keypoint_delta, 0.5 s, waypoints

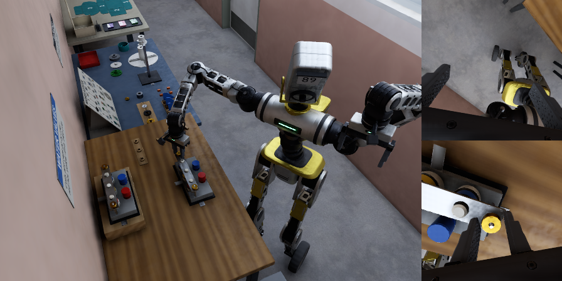R -181 1133 1083, -1 100 0, -82 0 57, 33. L 424 716 667, 0 100 0, -80 0 59, 110. Base. Camera 2097, -2 70 72, 100 3 0

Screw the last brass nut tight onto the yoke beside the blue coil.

R500500500486500506516500493 L500500500
